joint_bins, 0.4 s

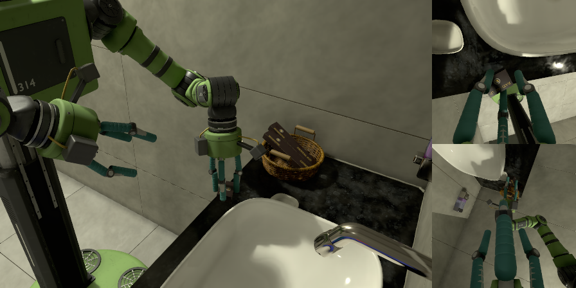R joints 41 42 -25 134 -100 77 -59, 421 -49 332, 30 76 -58, -68 -25 -69, 66. L joints 33 32 -33 110 -131 100 66, 483 151 125, 20 -20 -96, 35 -90 26, 43. Torso joints 786. Camera 789 -384 672, -44 70 -56, 84 54 2

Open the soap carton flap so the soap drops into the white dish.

163 91 71 123 70 158 132 166 171 137 102 116 152 138 200 96 128
